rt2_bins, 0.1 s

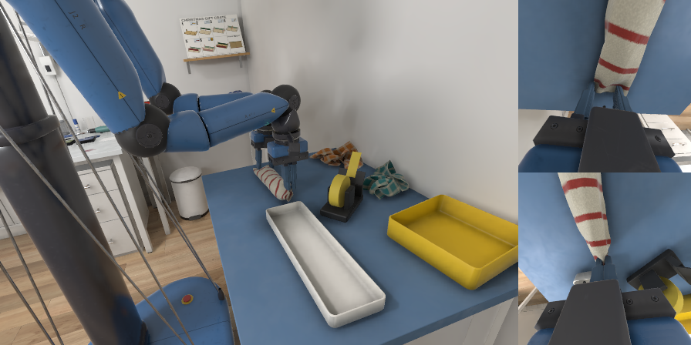R 478 -85 59, 0 0 -100, 100 3 0, 4. L 472 159 20, -12 0 -99, -99 -3 12, 36. Base. Camera 275 -688 397, 18 89 -42, 97 -24 -10

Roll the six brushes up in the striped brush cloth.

0 128 128 128 128 128 128 255 128 128 128 128 128 128 156 128 128 128
